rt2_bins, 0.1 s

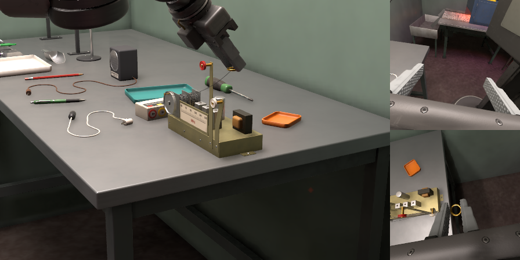R 613 -505 216, 63 -13 -77, -21 -98 0, 20. L 351 89 222, -28 -90 -33, -95 31 -6, 110. Camera -213 -1271 457, 66 69 -31, 72 -69 0

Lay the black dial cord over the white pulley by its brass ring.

0 128 127 126 128 128 128 255 128 128 128 128 128 128 0
